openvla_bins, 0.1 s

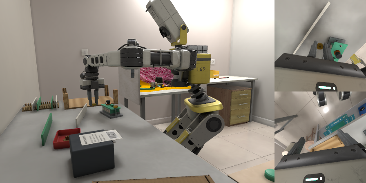R -30 -111 1295, 2 99 17, 0 17 -99, 110. L -223 57 971, 2 99 17, 84 -11 54, 21. Base. Camera 1022, -2 -99 -17

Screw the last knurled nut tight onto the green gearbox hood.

128 128 128 128 128 128 255 133 122 132 127 100 123 0 128 128 128
